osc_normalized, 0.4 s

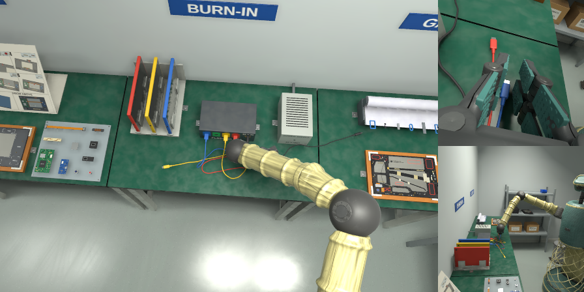R 706 -550 43, -43 -72 -55, -86 51 1, 18. Base. Camera 468 -171 1306, 31 -13 -94, -39 -92 0

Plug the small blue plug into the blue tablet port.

[-0.001, -0.001, -0.080, 0.000, 0.000, 0.000, 0.69, 0.000, 0.000, 0.000]
